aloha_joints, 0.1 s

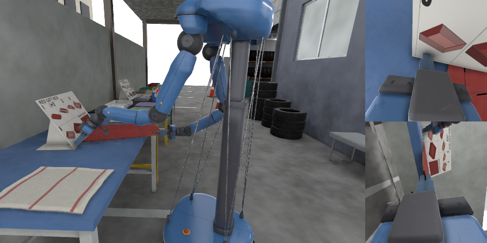R joints -3 -25 82 -54 47 -47, 385 -69 802, 78 63 1, -1 -1 100, 3. L joints 5 18 76 -18 -59 30, 670 332 830, 55 32 -77, 51 -86 0, 0. Torso joints 681. Base. Camera -207 1075 1232, 33 -91 -26, -94 -35 3
[0.095, 0.321, 1.327, -0.322, -1.022, 0.519, 0.00, -0.049, -0.429, 1.438, -0.936, 0.826, -0.821, 0.03, 0.681, 0.000, 0.000, 0.000]

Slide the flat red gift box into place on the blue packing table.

[0.099, 0.332, 1.304, -0.329, -1.013, 0.525, 0.00, -0.039, -0.433, 1.440, -0.943, 0.832, -0.824, 0.00, 0.681, 0.000, 0.000, 0.000]
